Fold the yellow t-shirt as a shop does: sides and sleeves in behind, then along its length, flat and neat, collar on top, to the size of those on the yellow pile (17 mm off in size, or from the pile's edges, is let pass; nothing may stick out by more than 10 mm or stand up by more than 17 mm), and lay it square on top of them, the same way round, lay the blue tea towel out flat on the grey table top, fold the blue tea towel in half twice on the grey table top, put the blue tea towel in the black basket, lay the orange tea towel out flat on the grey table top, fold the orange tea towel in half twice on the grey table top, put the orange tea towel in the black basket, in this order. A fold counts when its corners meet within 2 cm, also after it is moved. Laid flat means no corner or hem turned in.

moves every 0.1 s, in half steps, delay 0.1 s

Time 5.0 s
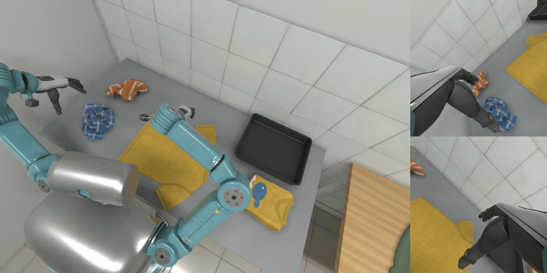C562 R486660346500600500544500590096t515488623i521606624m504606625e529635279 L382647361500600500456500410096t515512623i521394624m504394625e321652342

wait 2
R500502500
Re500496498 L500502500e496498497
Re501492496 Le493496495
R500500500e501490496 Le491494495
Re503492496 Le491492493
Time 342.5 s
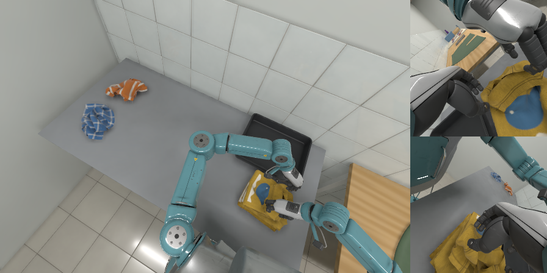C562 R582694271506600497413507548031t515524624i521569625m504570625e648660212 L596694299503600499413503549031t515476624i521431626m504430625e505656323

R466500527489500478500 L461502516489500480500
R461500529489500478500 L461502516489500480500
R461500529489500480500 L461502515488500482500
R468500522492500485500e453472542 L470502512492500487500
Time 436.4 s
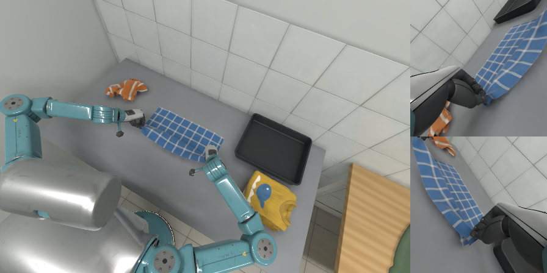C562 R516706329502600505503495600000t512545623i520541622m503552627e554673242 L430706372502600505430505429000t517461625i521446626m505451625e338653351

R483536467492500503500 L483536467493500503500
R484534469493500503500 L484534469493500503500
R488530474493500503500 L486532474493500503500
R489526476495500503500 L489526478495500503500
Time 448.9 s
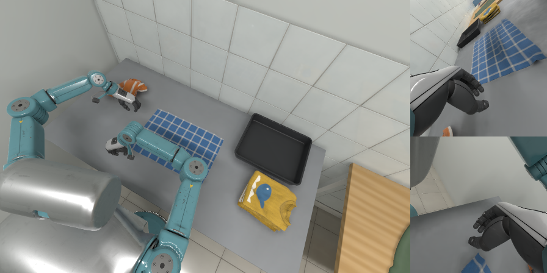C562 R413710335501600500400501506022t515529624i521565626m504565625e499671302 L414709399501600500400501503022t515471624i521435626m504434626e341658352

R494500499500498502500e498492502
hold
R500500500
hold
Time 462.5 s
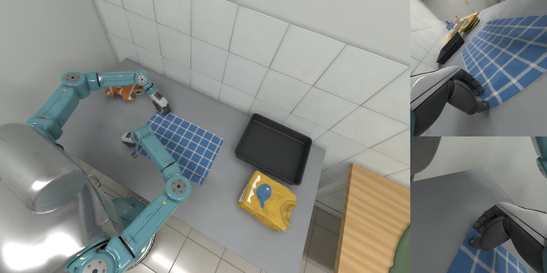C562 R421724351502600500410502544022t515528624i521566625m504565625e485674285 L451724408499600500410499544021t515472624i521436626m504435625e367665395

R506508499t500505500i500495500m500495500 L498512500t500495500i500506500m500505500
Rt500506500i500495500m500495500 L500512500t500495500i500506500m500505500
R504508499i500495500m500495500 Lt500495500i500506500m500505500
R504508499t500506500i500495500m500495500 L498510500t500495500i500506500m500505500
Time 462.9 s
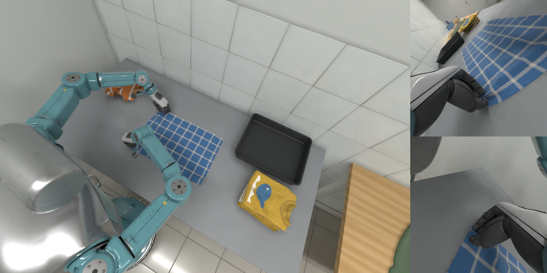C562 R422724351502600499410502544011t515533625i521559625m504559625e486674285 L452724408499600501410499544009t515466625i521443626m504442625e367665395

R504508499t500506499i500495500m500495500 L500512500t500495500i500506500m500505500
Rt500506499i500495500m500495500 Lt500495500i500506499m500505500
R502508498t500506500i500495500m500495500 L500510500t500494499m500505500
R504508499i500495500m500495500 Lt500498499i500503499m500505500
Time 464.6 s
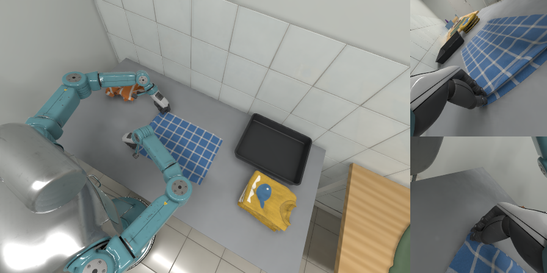C562 R423724350503600499410503544000t515538626i521550626m504549626e486673285 L452724408498600501410498544000t515463625i522450625m504450624e368664395

R511486494501500504500t502524491 L507486497t502477491i498514494
R513472492503500507500i498486494 L509470495502502502500t502477491
R516462490505500509500t503524491m501493496 L513460494
R520460491503500508500 L515460492502500502500
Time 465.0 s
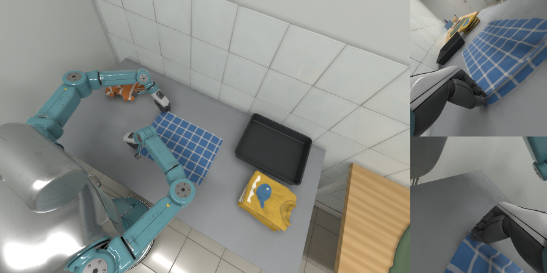C562 R425720349499600501410499544000t513539625i518552626m503549626e489673283 L454720407497600502411496545000t514463625i520451625m504451624e369663395

R520458491503500507500 L517460492501500504500
R520458489503500505500 L520458491501500504500
R522460489501500504500 L522458489501500504500
R522460489501500506500 L524460489503500507500
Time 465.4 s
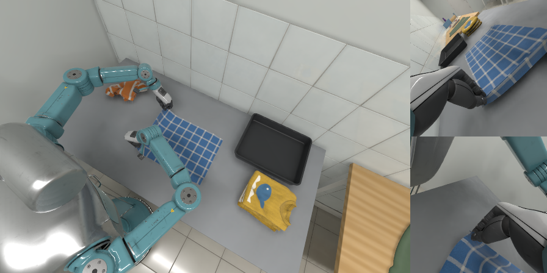C562 R429711347495600503411494544000t513539625i517552626m503549625e494671278 L458711405494600503411494544000t514463625i520451625m504451624e373659395

R522460489501500506500 L524462487503500507500e531472494
R524462487503500507500 L524462487503500507500e529470492
R524464487503498507500 L522464489503500505500
R522470489 L522468489503500505500
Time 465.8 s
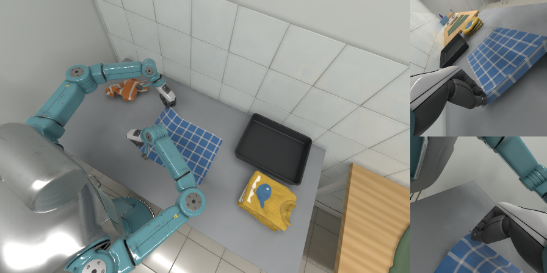C562 R434702344490599505411489544000t513539625i517552626m503549625e498669274 L462702403490599505411489544000t514463625i520451625m504451624e379654394

R515478492502500502500 L517478492501500504500
R511486496502500502500e509490491 L511486496
hold
hold
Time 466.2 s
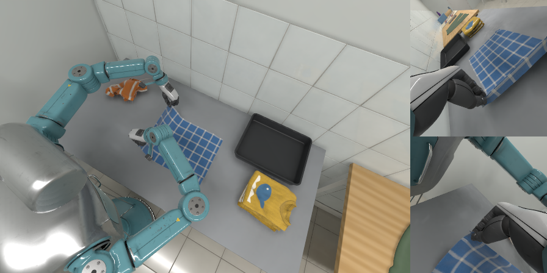C562 R437698343488599506411486543000t513539625i517552626m503549625e500667271 L466698401487599506411486544000t514463625i520451625m504451624e384651392

hold
R500500500
hold
L500500500
B500499500
B503493500
B508482500
B513469500
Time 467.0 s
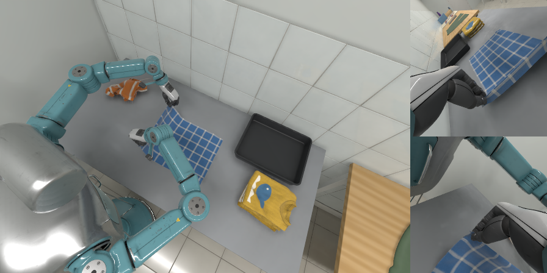C562 R438698342488599506411487543000t513539625i517552626m503549625e501667271 L466698401488599506411486544000t514463625i520451625m504451624e385651392

B518459500
B521451500
B523447500
B524445500
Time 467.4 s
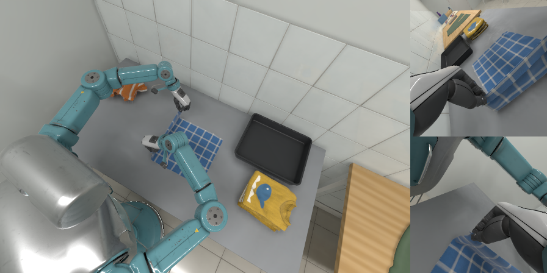C562 R454698334488599506411487543000t513539625i517552626m503549625e518667263 L483698393488599506411486544000t514463625i520451625m504451624e401651383

B523447500
B521452500
B517460500
B513469500
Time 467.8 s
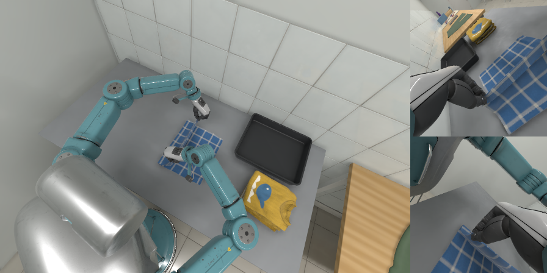C562 R478698322488599506411486543000t513539625i517552626m503549625e541667251 L506698381487599506411486544000t514463625i520451625m504451624e424651372

B508481500
hold
hold
hold
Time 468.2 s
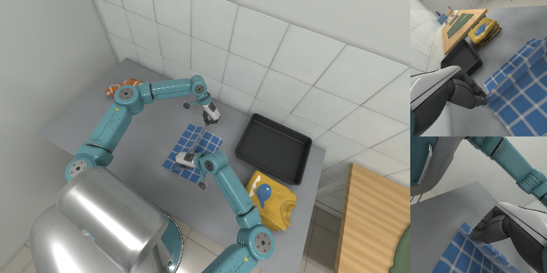C562 R487698317488599506411486543000t513539625i517552626m503549625e550667246 L516698376487599506411486544000t514463625i520451625m504451624e433651367

hold
hold
hold
hold
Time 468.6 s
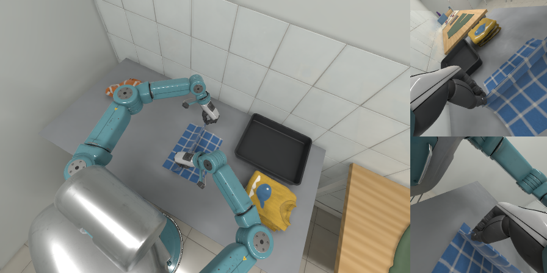C562 R486698318488599506411486543000t513539625i517552626m503549625e549667247 L515698377487599506411486544000t514463625i520451625m504451624e433651368

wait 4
R502504498 L502502498
R507508497502500502500 L507506497502500502500
R513514494503500507500 L513514494503500507500
R518520490504500511500 L518522490505500509500
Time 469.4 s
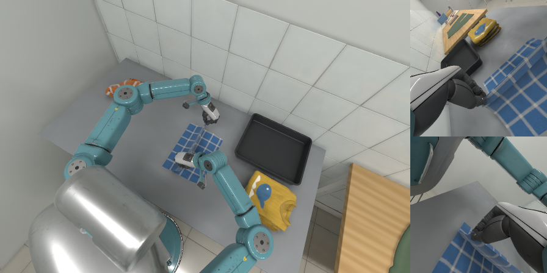C562 R487699318487599506411486543000t513539625i517552626m503549625e550668246 L515698376487599506411486544000t514463625i520451625m504451624e433651367

R520526489506500511500 L522526489506500511500
R522528489506500513500 L524528487506500513500
R522530489506500513500 L524528487508500513500
R522532489506500513500 L522530487508500513500
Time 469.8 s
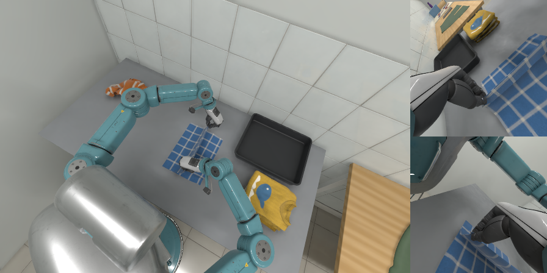C562 R490703316480598510412478543000t513539625i517552626m503549625e552675240 L519703374480598509413478544000t514462625i520451625m504451625e441652364

R520532489506500513500 L520530489508500513500
R520532489506500513500 L520532491508500513500
R520532491508500515500 L520532491506500513500
R520532491508500515500 L518532490506500513500
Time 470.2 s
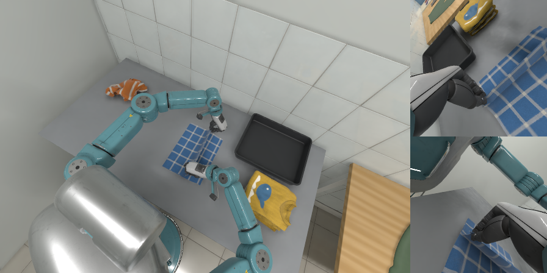C562 R494710314469594515416466541000t513539625i517552626m503549625e553684232 L523710372469594515416466542000t514462625i520451625m504451625e451653360

R518534490506500513500 L518532488508500513500
R518534490504500511500 L518534488508500513500
R515534492504500511500 L515534492506500511500
R513530494504500511500 L513530494505500509500
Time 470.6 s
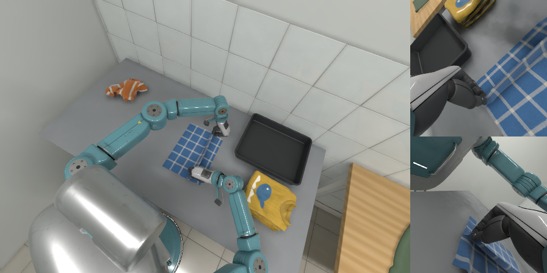C562 R498717312460590519420456540000t513539625i517551626m503549625e551692227 L527717370460589520420455540000t514462625i520451625m504451625e461656352

R511522496503500507500e498512488 L509520495503500507500
R507512497 L507512497503500505500
R502504498502500500500
L500502500
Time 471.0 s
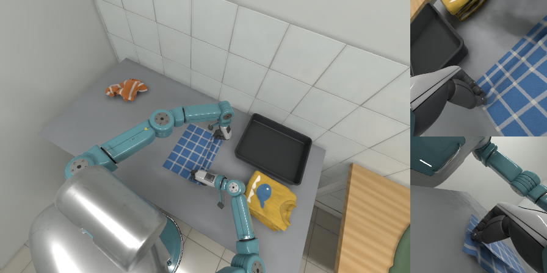C562 R500722311456587522422451538000t513539626i517551626m503549625e550695224 L529722369455587522422450539000t514462625i520451625m504451625e467660346

hold
hold
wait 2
R498500502
hold
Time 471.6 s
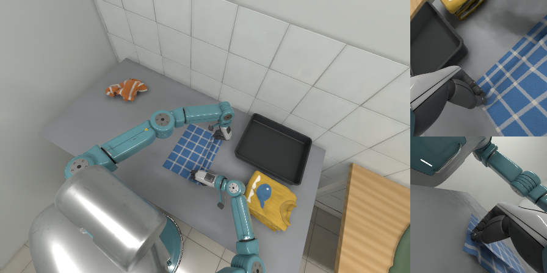C562 R500722311455587522422450538000t513539626i517551626m503549625e550695224 L529722369455587523422450538000t514462625i520451625m504451625e467660346

hold
hold
Rt504520492i503487495m501497497 L500500500498500500500t503481493i500511496m500502499
Rt503504497i503501499m501509500 Lt502496497i501496500m500490500
R500498500498500500500t502486499i503519501m501516500 L502498500t501513499i501480501m500483501
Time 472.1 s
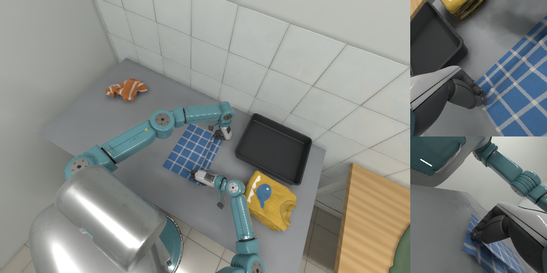C562 R500722311455587522422450538000t514539626i518551626m503549625e550695224 L529722369455587522422450538000t514462625i520451625m504451625e467660346

Rt500479499i500522500m501520501 L502496500500500498500t501519499i500475500m500480500
R502496500498500498500t500478500i500521499m500515500 L500496498499500496500t500521500i500476498m500484500
R502496500t500488500i500511499m500512500 L500496500t500512500i500487498m500488500
R502498498499502496500t500492500 L502496500498500498500t500504500
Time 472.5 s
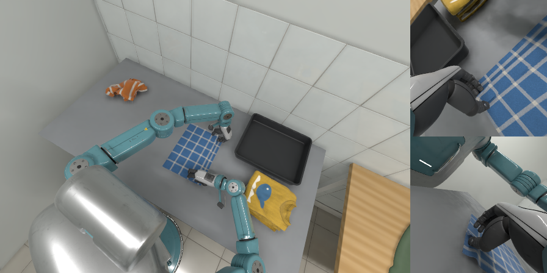C562 R500721311456587521422451538030t515524624i521571626m504568625e550695224 L529721369457587522422452539033t515478624i521429626m504431625e466659347

R502498498t500494500i500501500 L502496498498500498500i500499500
R500498500498500498500t500494500 L500496500498500498500
R500496500498500498500t500495500 L500496500498500498500
R500496500498500498500 L502496500499498496500
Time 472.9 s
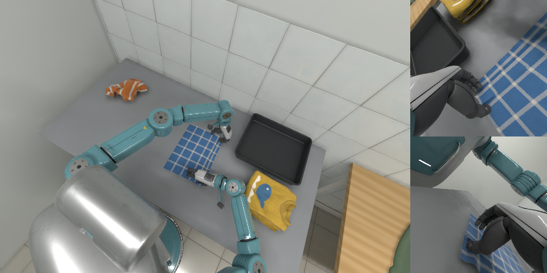C562 R500720311458588521421453540042t515518624i521575625m504575625e551694224 L529720369458588521421453540043t515482624i521424625m504425625e465659348

R502496498498500498500t500498500 L502496500
R500496500t500502500 L500496500498500498500
R500496500498500498500t500503500 L500496500
L500498500498500498500
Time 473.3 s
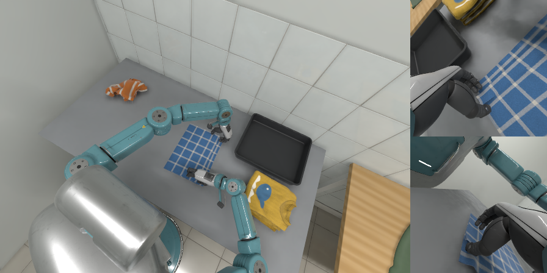C562 R501720311460589520420455540045t515515624i521575625m504575625e551693225 L529720369460590519420455539043t515482624i521424625m504425625e464659349

R500498500 L500498500
hold
Rt500501500
hold
hold
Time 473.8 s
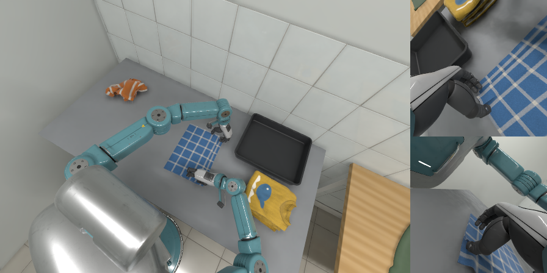C562 R501719311460590519420456540042t515518624i521575625m504575625e552692225 L529719369461590519419457540043t515482624i521424625m504425625e463658350

R502500500500500498500 L498500500
R502498502499500496500 L498498498498500498500
R501496506495500491500 L497496495497500492500e477490521
R501494508494500487500 L493494493494500487500
R502492512492500485500 L489494490492500485500
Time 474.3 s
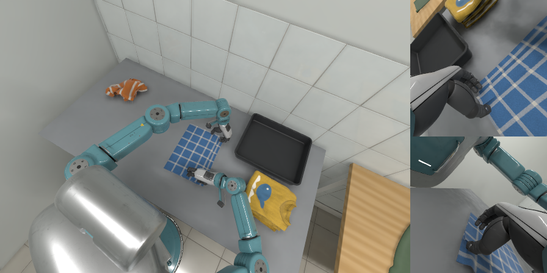C562 R501719311463591518418459541042t515518624i521575625m504575625e552690226 L529719368463591518418459540043t515482624i521424625m504425625e461658352

R504494515492500483500 L490496488490500482500
R504494515491500480500 L488496488491500480500
R502494514491500480500 L488496488491500480500
R504496517491500480500 L488496488489500480500
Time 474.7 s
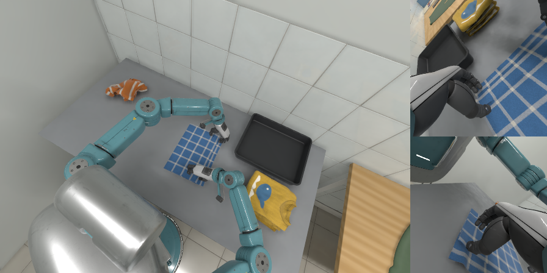C562 R502718314475596512414472543042t515518624i521575625m504575625e553684232 L527718366475596512414472542043t515482624i521424625m504424625e450657360

R504498517491500480500 L490498488489500480500
R504498517491500480500 L490498488490500482500
R506500517491500480500 L490500486490502482500
R507502519490500482500 L490502486490502482500
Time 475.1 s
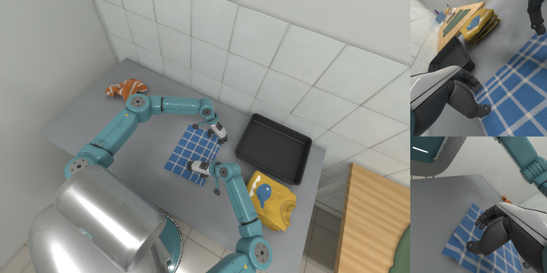C562 R503717317489599505411488544042t515518624i521575625m504575625e551678239 L526717363489599505411488544043t515482624i521424625m504424625e440660365

R507502521492500483500 L490506486492500483500
R505506521492500483500 L490506486492500483500e464510511
R506508517492500485500 L492508489490500484500
R504508513492500485500 L493510493490500484500
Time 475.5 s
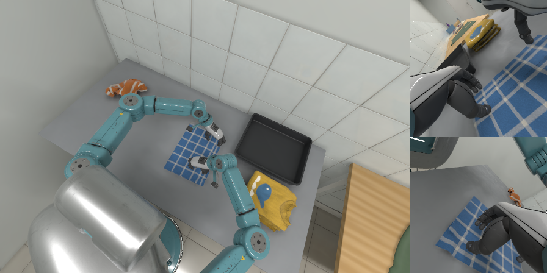C562 R505718320501600500410501544042t515518624i521575625m504575625e548673246 L524718360501600500410500545043t515482624i521424625m504424625e432663367

R503510508492500485500 L495510495492500485500
R499512504494500487500 L496514497494500489500
R500516500497500492500e497490510 L500516500495500491500
R500514498499500496500e499494504 L502512500
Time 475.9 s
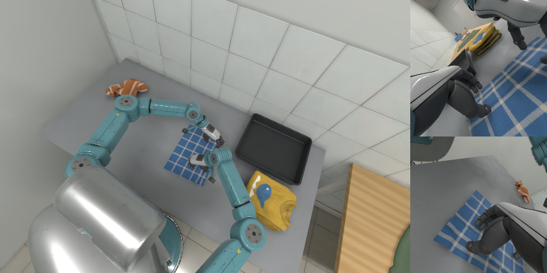C562 R506720323513599493411515544042t515518624i521575625m504575625e545670251 L523720358512599494411514544043t515482624i521424625m504424625e427667368

R502508500499500496500 L500508500498500498500
R500502500 L500502498500500498500
L500502500
hold
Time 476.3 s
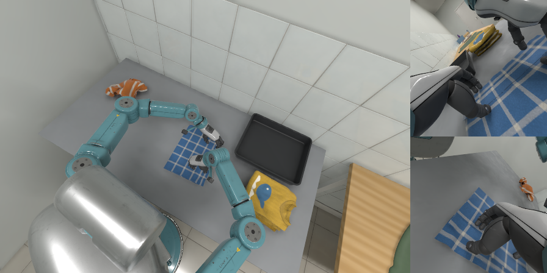C562 R506722323516598492412518544042t515518624i521575625m504575625e545669252 L523722358515599492412517544043t515482624i521424625m504424625e426669368

hold
R502500498 L502500498
R505500497 L507500497
R509500495 L511500496
R511500496 L513500494
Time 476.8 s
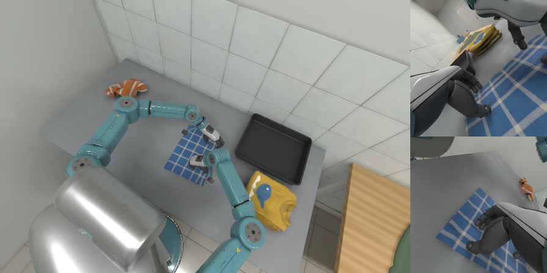C562 R507722322516598492412518544042t515518624i521575625m504575625e545669251 L524722358515599493412517544043t515482624i521424625m504424625e427669368

R513500494500498502500 L513500494
R515500492 L513500492
R515500492 L515500492
R513500494 L515500494
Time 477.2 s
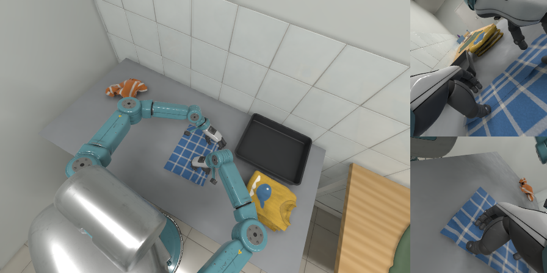C562 R510722321515599492411517543042t515518624i521575625m504575625e547670249 L527722356515599493412517544043t515482624i521424625m504424625e429669367

R513500494 L513500494498500500500
R513500494 L513500492
R511500496 L511500496
R507500497 L508500497
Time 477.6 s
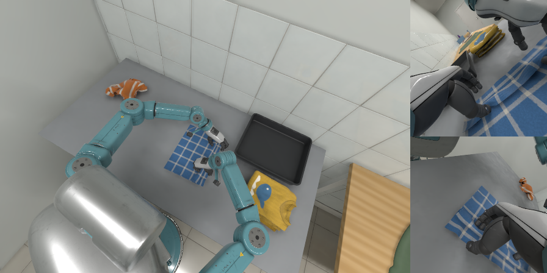C562 R513722320515599492411517543042t515518624i521575625m504575625e548670248 L530722355515598492412517544043t515482624i521424625m504424625e432670367

hold
hold
hold
R502500498 L500500500
R504500499 L502500498
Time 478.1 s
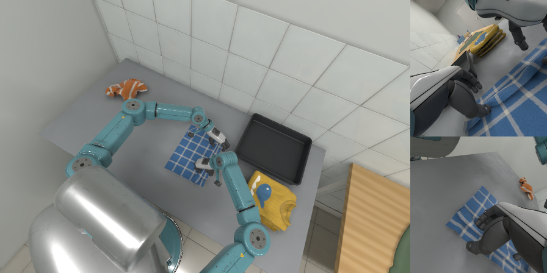C562 R513722319515599492411517543042t515518624i521575625m504575625e548670247 L531722354515598492412517544043t515482624i521424625m504424625e433670366

R507500497 L507500497
R511500496500502500500 L509500495
R513500494 L511500494
R515500492 L513500492
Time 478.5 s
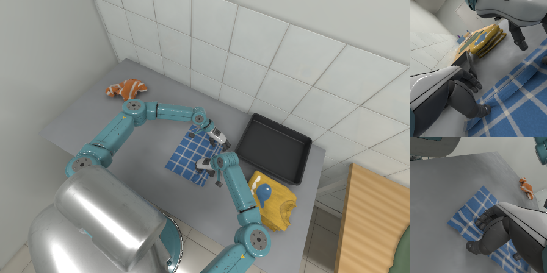C562 R515722318515599492412517543042t515518624i521575625m504575625e549670246 L532722354515598492412517544043t515482624i521424625m504424625e434670366

R515498492 L515500492502500498500t500499500
R513498492 L515498494
R513498494 L513496494t500499501
R515496494 L515496492e515490496
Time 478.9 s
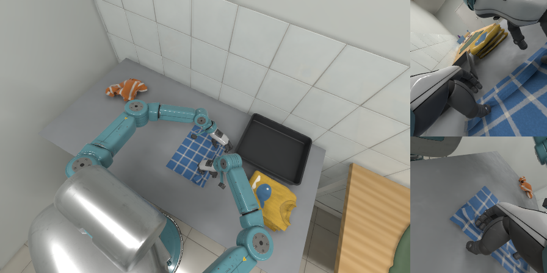C562 R518722317515599492412517544042t515518624i521575625m504575625e550670244 L535722352516598493412518544042t515482624i521424625m504424625e437670365

R515494492 L515496492
R515494492 L515494494
R513494494 L513494492t500501499
R513494494 L513492492
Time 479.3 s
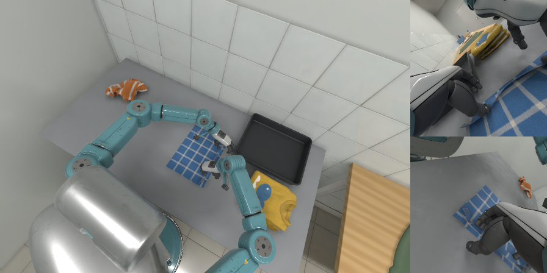C562 R521721315515599492412517544042t515518624i521575625m504575625e552670242 L538721351516598493412517544042t515481625i521424625m504424625e440668364

R513494494 L513494494
R511494494 L513494496
R509496495 L509496495
L504496499
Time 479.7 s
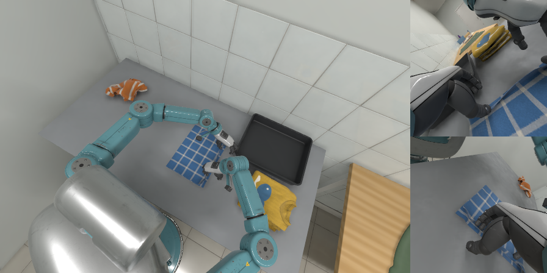C562 R524720314515599492412517544042t515518624i521575625m504575625e553669241 L541720349516598493412518544043t515482624i521424625m504425625e443668363

R502498500
L500500500
R500500500
hold
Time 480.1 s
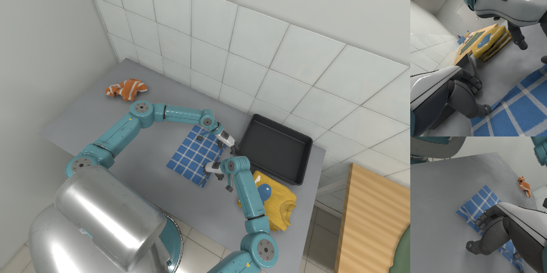C562 R524719314515599492412517544042t515518624i521575625m504575625e553669240 L542719349516598493412518544043t515482624i521424625m504425625e443668363

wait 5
R500496500 L500496502
R498490498 L500492502
R496484497 L499484504500498502500
R495480495 L501480506
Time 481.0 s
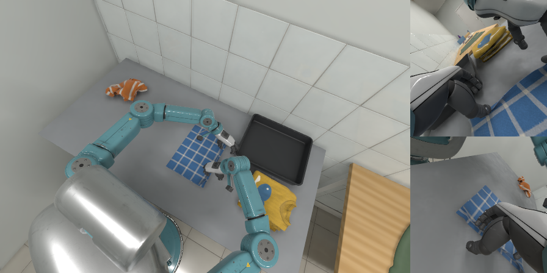C562 R524718314515599492412517544042t515518624i521575625m504575625e553668240 L541719349516598493412518544043t515482624i521424625m504425625e443667363

R493482493 L501482510498500500500
R491486493 L502486514
R489490490e505488495 L502490516
R486492488 L503490519
